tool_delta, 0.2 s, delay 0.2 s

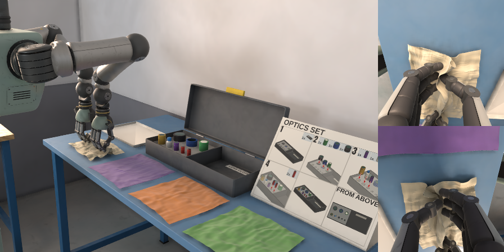R -363 611 1604, -3 100 -2, -76 -4 -65, 0, tips 0 -6 142, 23 5 145, 0 11 146, -23 6 144. L -458 611 1715, 0 100 -1, 76 0 65, 0, tips 0 7 143, 23 -5 145, 0 -11 147, -23 -3 145. Base. Camera 647, 1 30 95, 100 -2 0

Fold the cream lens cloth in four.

R500498474503500500500t500505498i500500500m500493498r500499500 L500503473500500500500t500493497i500501499m500507497r500501499 B500500500
